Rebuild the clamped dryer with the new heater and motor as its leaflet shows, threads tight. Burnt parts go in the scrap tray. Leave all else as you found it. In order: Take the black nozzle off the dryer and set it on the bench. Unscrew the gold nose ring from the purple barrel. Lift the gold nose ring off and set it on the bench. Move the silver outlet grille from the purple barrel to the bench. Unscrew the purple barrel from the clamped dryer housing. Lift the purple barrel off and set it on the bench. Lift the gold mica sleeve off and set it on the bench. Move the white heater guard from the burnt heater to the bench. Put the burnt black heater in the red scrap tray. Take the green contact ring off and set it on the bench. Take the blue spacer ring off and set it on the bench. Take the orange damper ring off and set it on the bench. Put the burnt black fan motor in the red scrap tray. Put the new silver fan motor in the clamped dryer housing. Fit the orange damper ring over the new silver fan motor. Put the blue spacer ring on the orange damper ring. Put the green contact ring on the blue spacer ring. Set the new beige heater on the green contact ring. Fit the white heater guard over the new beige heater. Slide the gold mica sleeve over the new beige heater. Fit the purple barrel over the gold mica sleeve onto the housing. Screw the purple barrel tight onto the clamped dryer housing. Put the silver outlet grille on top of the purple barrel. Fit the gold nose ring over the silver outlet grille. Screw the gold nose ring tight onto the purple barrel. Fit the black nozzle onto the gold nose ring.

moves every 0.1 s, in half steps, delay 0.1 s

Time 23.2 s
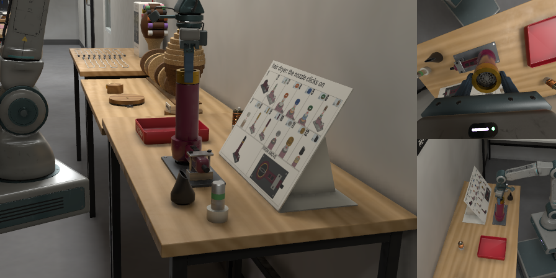C516 R489559602501600500493500600059e407479576

R500500500
R500498500500500500500
R500500500500524500500
R500500500500564500500
R500500500500592500500
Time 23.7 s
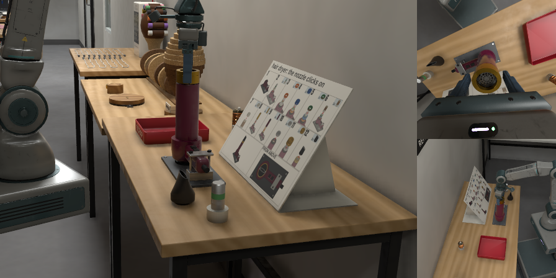C516 R489559602500600500507500600074e407479576

R500500500498602499500
R500500500498604499500
R500500500500604500500
R500500500500604500500
R500500500500604500500
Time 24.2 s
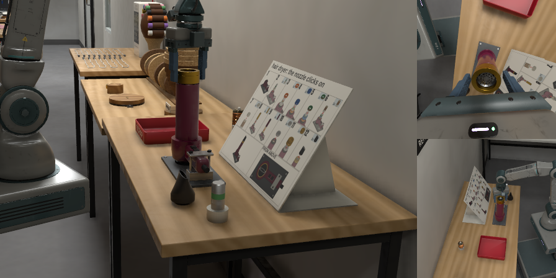C516 R489559602500600500585500552074e407479576

R500500500498604499500
R501500498498604499500
R500500500500604500500
R500500500500604500500
R500500500500604500500
